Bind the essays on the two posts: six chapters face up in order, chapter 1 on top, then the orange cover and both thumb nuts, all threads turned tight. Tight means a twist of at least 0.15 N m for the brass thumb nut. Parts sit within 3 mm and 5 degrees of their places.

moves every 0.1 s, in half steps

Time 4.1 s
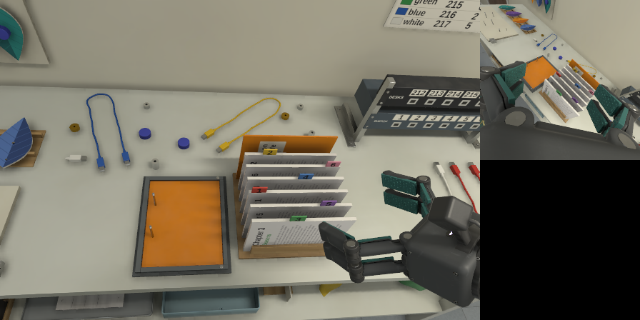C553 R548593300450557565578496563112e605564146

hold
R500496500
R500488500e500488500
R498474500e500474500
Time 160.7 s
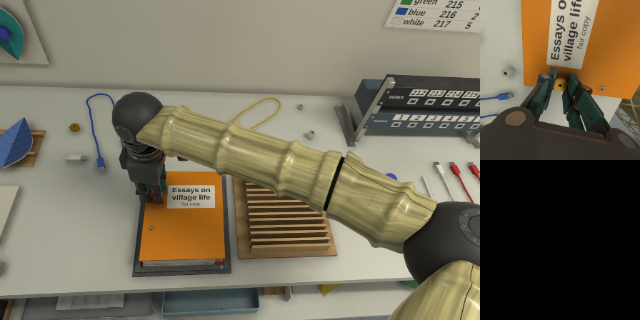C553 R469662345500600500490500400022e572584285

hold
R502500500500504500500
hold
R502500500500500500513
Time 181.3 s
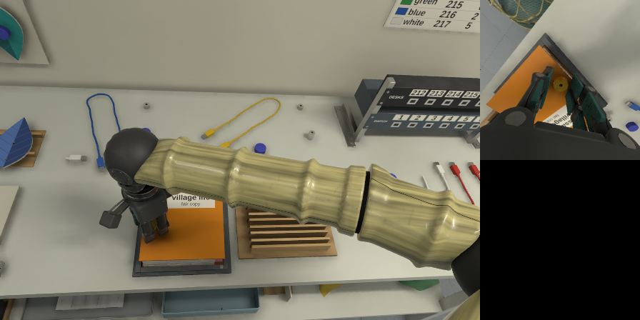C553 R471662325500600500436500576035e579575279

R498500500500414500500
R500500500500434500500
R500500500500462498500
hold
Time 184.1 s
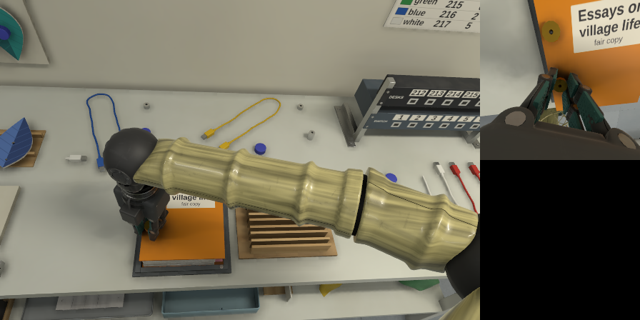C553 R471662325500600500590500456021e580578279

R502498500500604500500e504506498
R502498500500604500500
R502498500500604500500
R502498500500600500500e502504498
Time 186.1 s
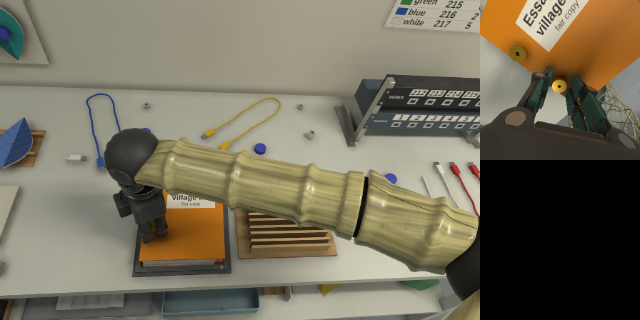C553 R471662325500600500548500412035e580579279

R500498500500398500500
R500498498500396500500e498498500
R500498500500396500500
R500500500500396500500
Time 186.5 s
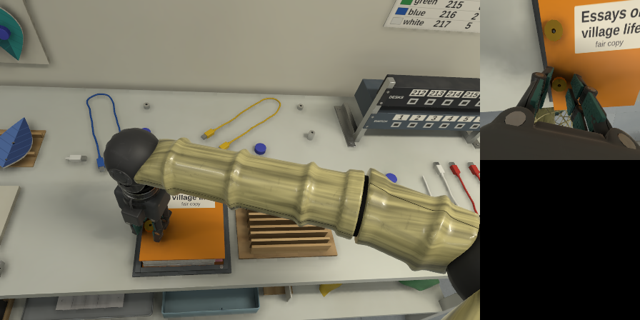C553 R471662325500600500598500480035e580578279

R500500500500398500500e500494500
R500500500500398500500
R500500500500396500500e502500500
R500500500502396500500
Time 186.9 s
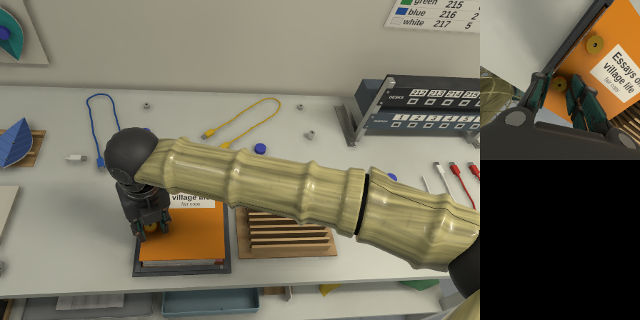C553 R471662325500600499589500545035e580577279

R500500500502398500500e498496500
R500502498500398498500
R500500500500396500500e500500500
R498498502500396500500
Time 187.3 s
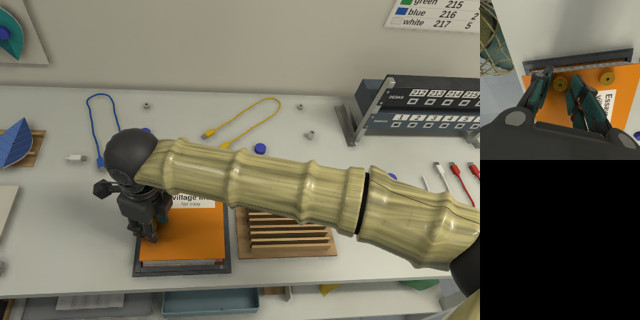C553 R471662325500600500532500595035e579576279

R500500500500398500500e500500500
R500500498500396500500
R500498500500396500500e498498500
R500498500500398498500
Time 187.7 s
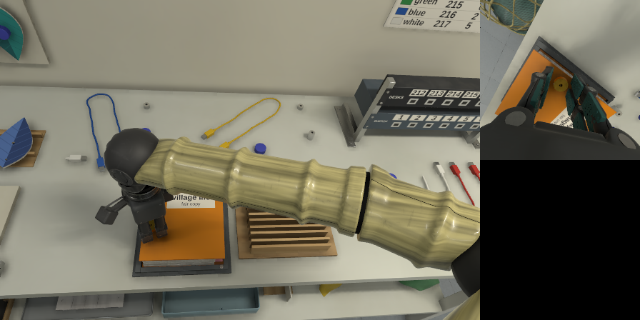C553 R471662325500600500457500590035e579576279

R498500500500398498500e498500502
R498500500500396500500
R500502500500396500500
R500500500500396500500e500498500
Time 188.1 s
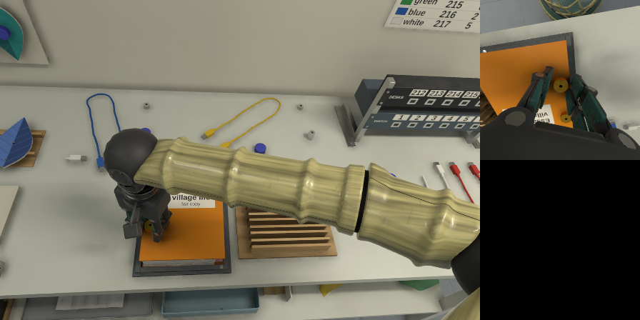C553 R471662325500600500403500525035e579575279

R500498500500398500500
R500500500500398500500e500502500
R500500500500396500500
R500500500500396500500
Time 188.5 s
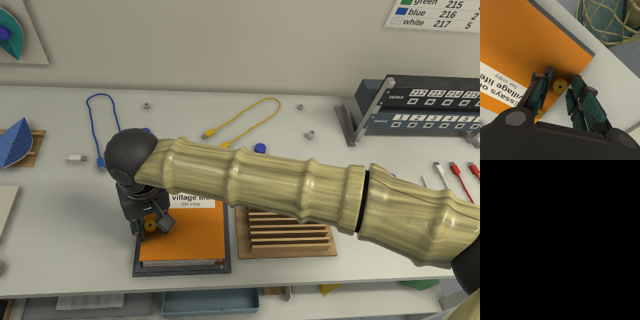C553 R471662325500600500413500451035e579575279

R500498500500408500500e498496500
R498500500500424500500
R500500500500452500500
hold
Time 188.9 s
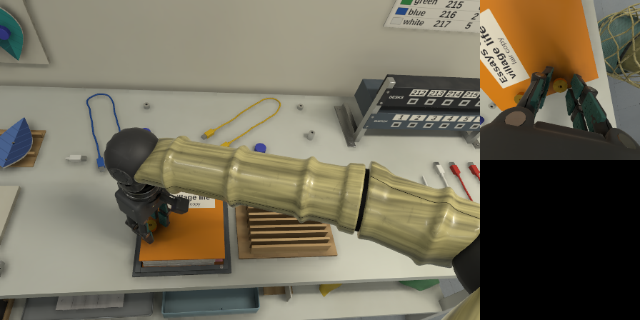C553 R471662325500600500445499417035e579574279

hold
R498500500500500500465
hold
R500500500
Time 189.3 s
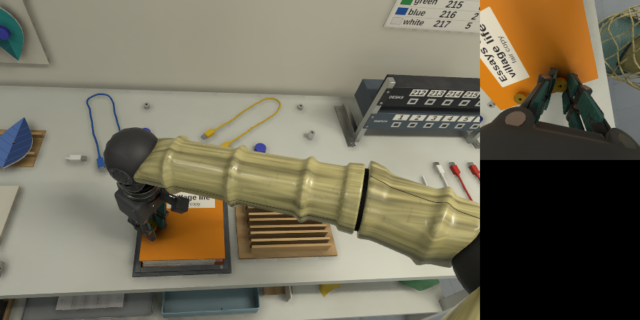C553 R471662325500600499445499416020e579574279

hold
hold
R502500500500520500500e500506500
R500500500500546500500
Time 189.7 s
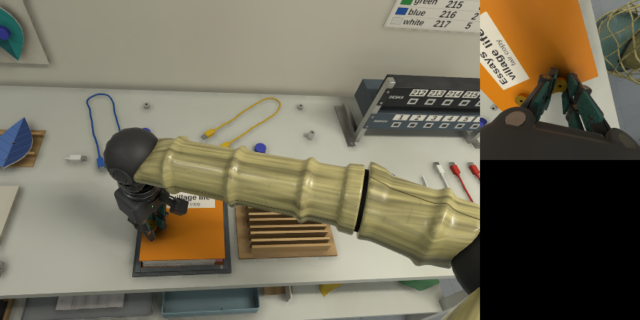C553 R471662325500600499441499420020e579575279

R500500500500574500500
R502500500500592500500e498500500
R502500500500600500500e504506498
R502500500500602500500
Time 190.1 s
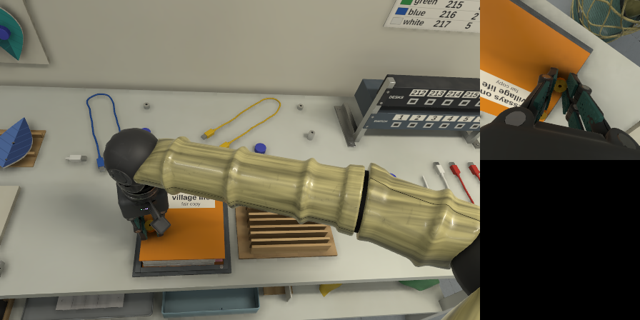C553 R471662325500600500405500470020e579575279

R502500500500604500500
R502500500500604500500e498502500
R502500500500604500500
R502500500500604500500e500508500
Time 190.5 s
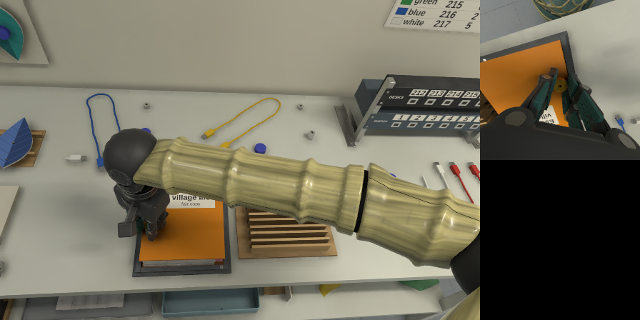C553 R471662325500600500416500554020e579575279

R502500500500604500500
R502500500500604500500
R502500500500604500500e500504500
R502500500500604500500
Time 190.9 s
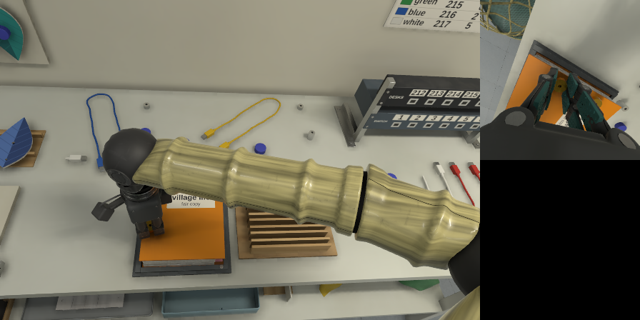C553 R471662325500600500477500597020e579576279

R502500500500602500500
R502500500500604500500e504504498
R502500500500604500500
R502500500500604500500
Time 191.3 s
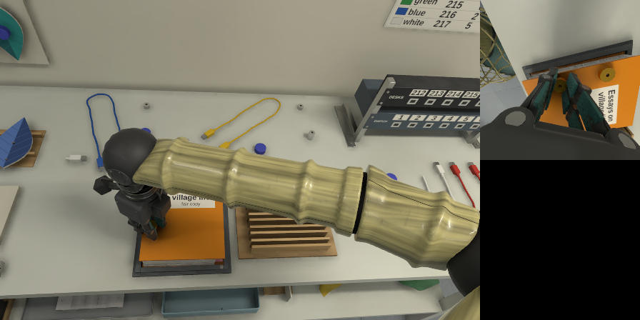C553 R471662325500600500543500590020e579577279

R502498500500604500500e504506498
R502498498500604500500
R502498498500604500500
R502498498500604500500e504504498
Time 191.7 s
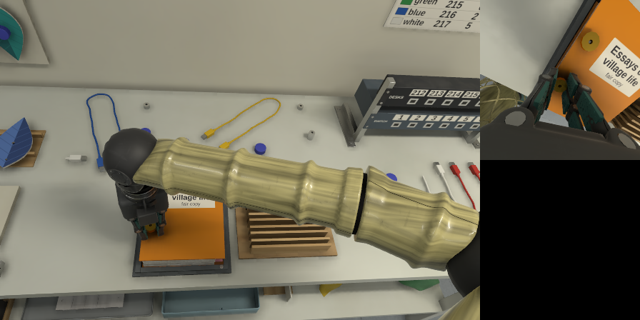C553 R471662325500600500597500525020e579577279

R502498498500604500500
R502498498500604500500
R502498498500604500500e504504498
R502498498500604502500
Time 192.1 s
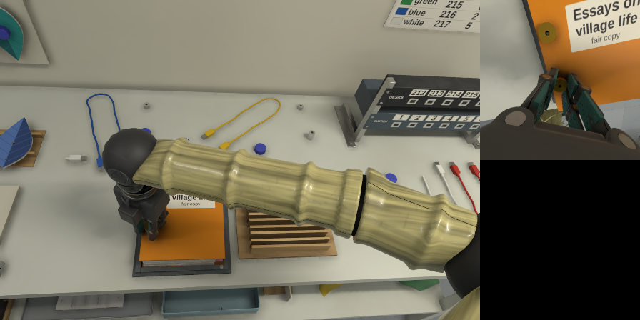C553 R471662325500600500587500450020e579578279

R502498498500604502500
R502498498500604500500e504506498
R502498498500604500500
R502498500500596500500
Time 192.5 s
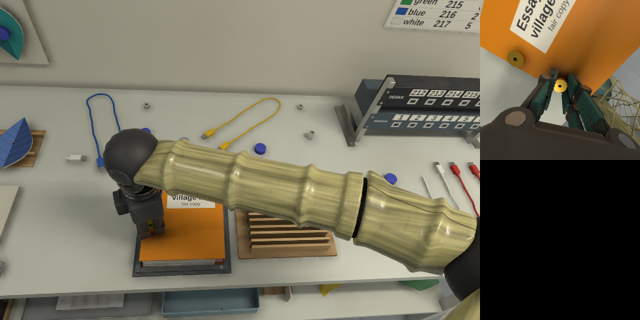C553 R471662325500600500528500404020e580580279

R502498500500580500500
R502498500500556500515
R502498500500528500500
hold
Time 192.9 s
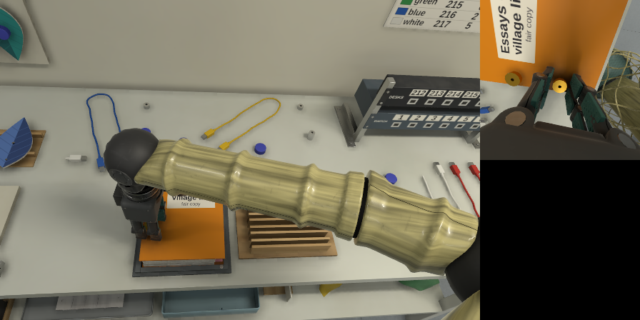C553 R471662325500600500493500400035e580579278

hold
hold
R498500500
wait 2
R500500500500472500500e500504500
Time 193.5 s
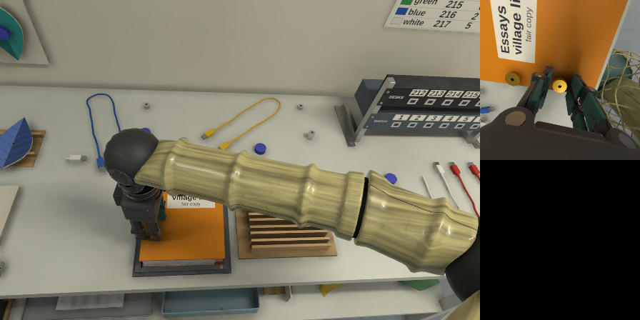C553 R471662325500600500494500400035e580579279

R500500500500444500500
R500500500500420500500e498500500
R498500498500404500500
R498498498500398500500
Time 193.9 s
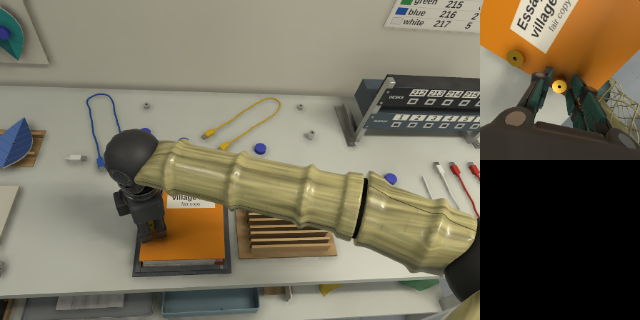C553 R471662325500600500547500412035e580579278

R500496500500398500500e496494502
R500502500500396500500
R500502500500396500500
R500500500500396500500e500498500
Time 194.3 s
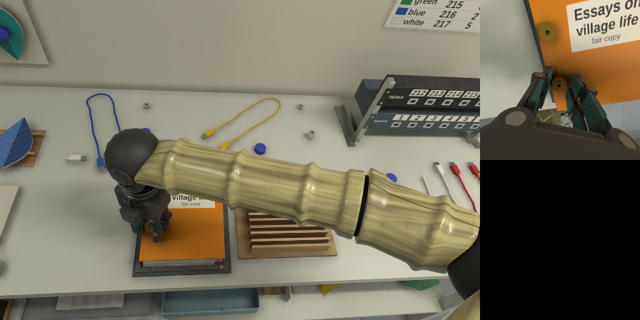C553 R471662325500600500595500470035e580578279

R500498500500396500500
R500500500500398500500e500502500
R500500500500398498500
R500500500500396500500
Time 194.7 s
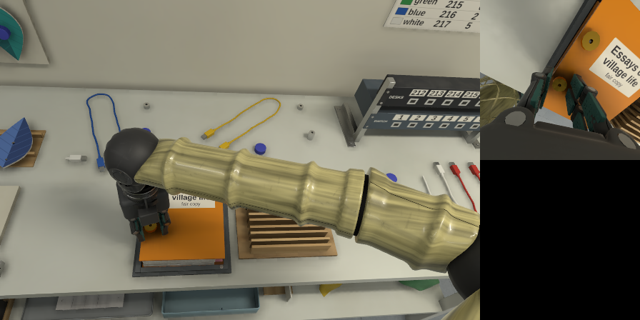C553 R471662325500600500590500545035e579577279

R498500500500396500500e500496500
R500500500500396500500
R500500500500396500500
R500498500500398500500e500500500
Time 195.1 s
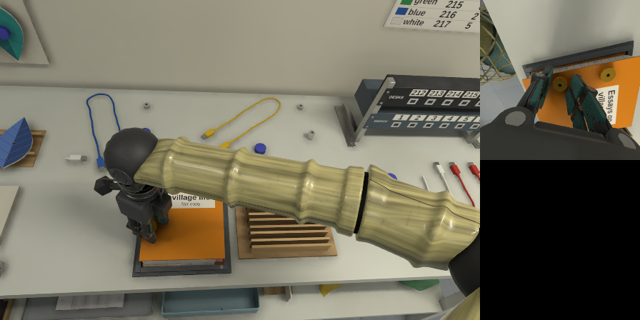C553 R471662325500600499532500595035e579576279

R500500500500398500500
R500500500500398500500
R500500500500396500500e500498500
R498498500500396500500
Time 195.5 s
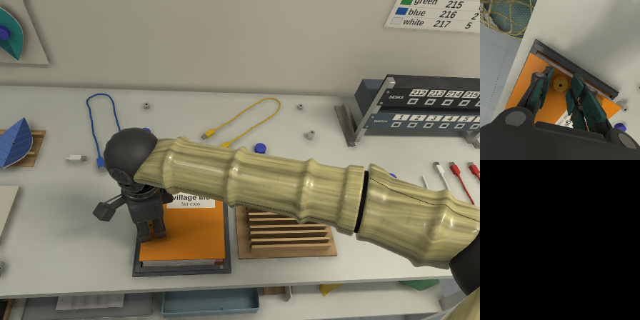C553 R471662325500600499458500591035e579576279

R500500500500396500500
R500500500500396500500e500498500
R500500500500396500500
R500500500500398500500
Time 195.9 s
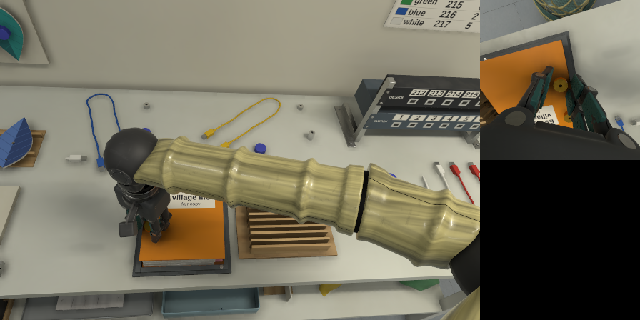C553 R471662325500600499410500544035e579575279

R500500500500398500500e500500500
R498500500500396500500
R500500500500396500500
R500498500500396500500e500502500
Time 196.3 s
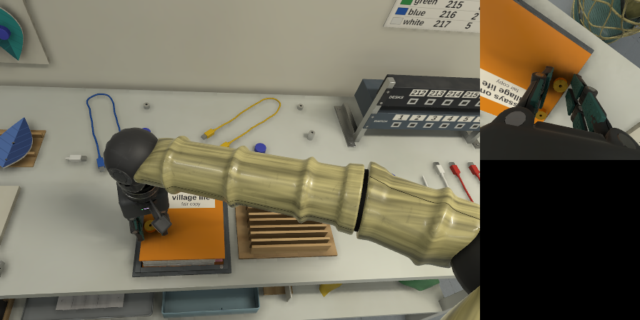C553 R471662325500600500408500460035e579574279

R500498498500408500500
R500500500500424500500
R500500500500452500500
R498500500500480500500
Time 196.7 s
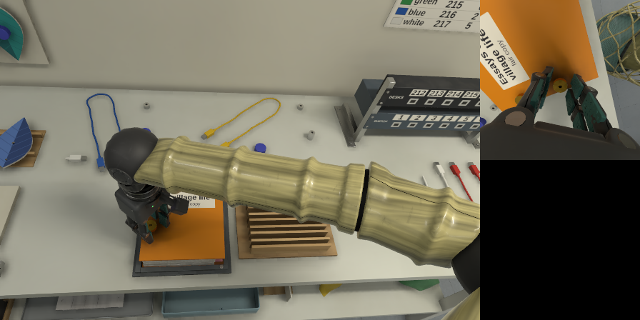C553 R471662325500600499443500418035e579574279

hold
R500500500500500500465
hold
hold
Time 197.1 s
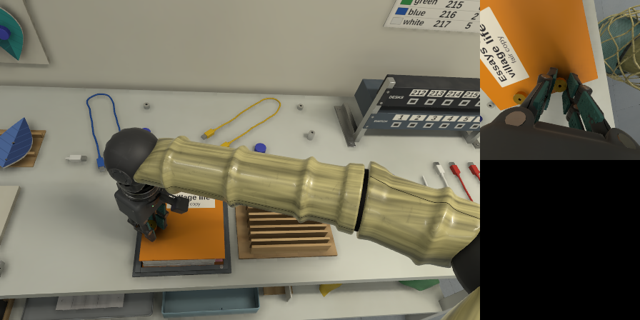C553 R471662325500600499445499416021e579574279

hold
hold
R502500500500520500500
R502500500500546500500
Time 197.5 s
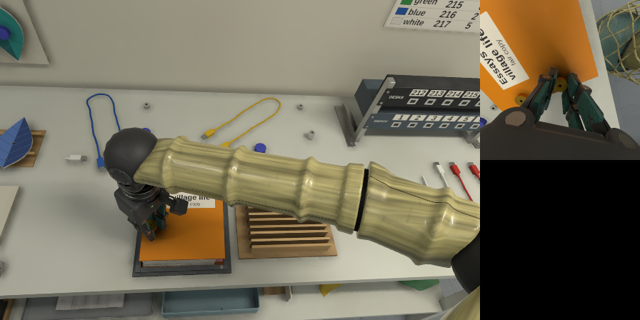C553 R471662325500600500441499419020e579574279

R502500500500574500500e504504498
R502500500500592500500
R502500500500602500500e498502500
R502500500500606500500
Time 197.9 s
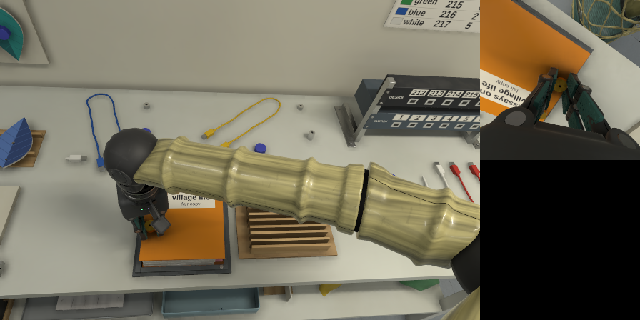C553 R471662325500600500402500479020e579575279

R502500500500606500500e504506498
R502500500500604500500
R502500500500604500500
R502500500500606500500e500506500
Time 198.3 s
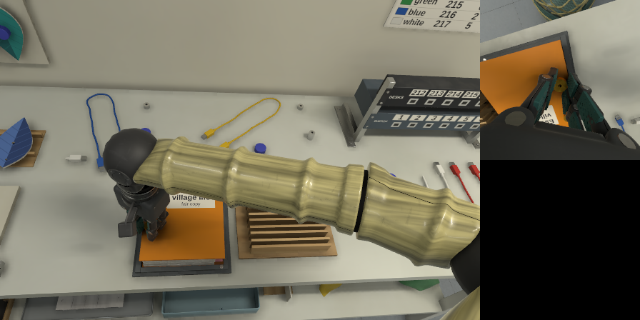C553 R471662325500600500415500553020e579575279

R502500500500606500500
R502500500500604500500
R502500500500604500500e504504498
R502500500500606500500
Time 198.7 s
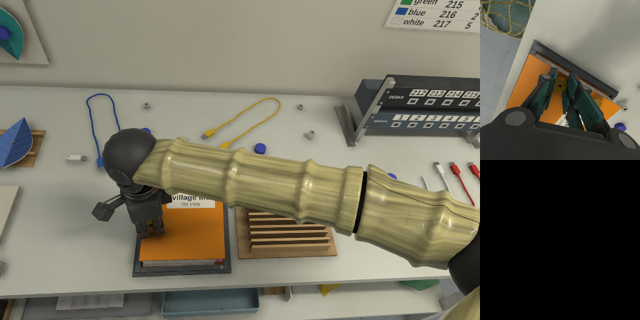C553 R471662325500600500468500595020e579576279

R502500500500604500500
R502500500500604500500e504504498
R502500500500604500500
R502500500500604500500
